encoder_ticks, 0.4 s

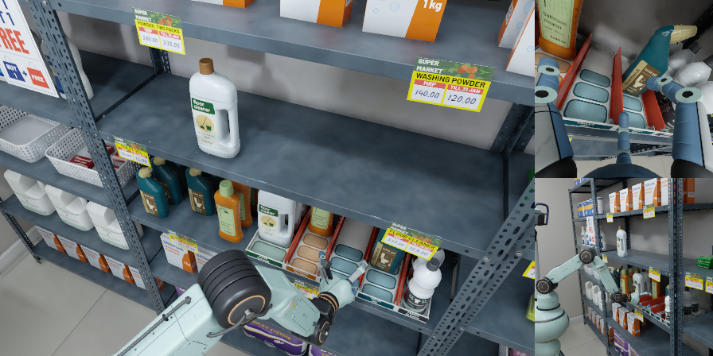R joints 36 49 103 -31 -55 104, 628 -343 114, 95 -19 -25, -19 -98 1, 106, tips 0 -97 139, 37 22 147, -37 21 146. Torso joints 313. Base. Camera -39 -377 1071, 66 30 -69, 41 -91 0
2457,2607,3219,1701,1419,3237,106,0,-97,139,37,22,147,-37,21,146,313,0,0,2048

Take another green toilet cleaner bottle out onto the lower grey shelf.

2524,2676,3039,1580,1490,3353,106,0,-97,139,37,22,147,-38,21,146,313,0,0,2048
